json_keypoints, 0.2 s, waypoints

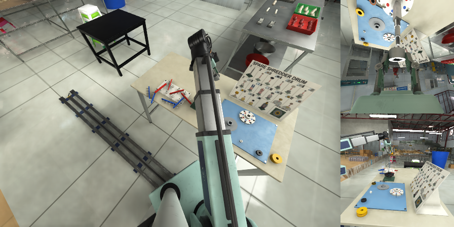R 481 521 324, 50 -36 -79, 58 81 -1, 39. Base. Camera -10 227 782, 26 42 -87, 85 -53 0
{"arm": {"points": [421.5, 564.9, 418.1, 464.2, 497.0, 324.0, 498.8, 545.2, 323.6]}, "base": [0.0, 0.0, 0.000]}

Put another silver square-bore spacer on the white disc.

{"arm": {"points": [420.2, 567.6, 410.4, 473.7, 515.7, 315.8, 486.3, 533.1, 315.7]}}
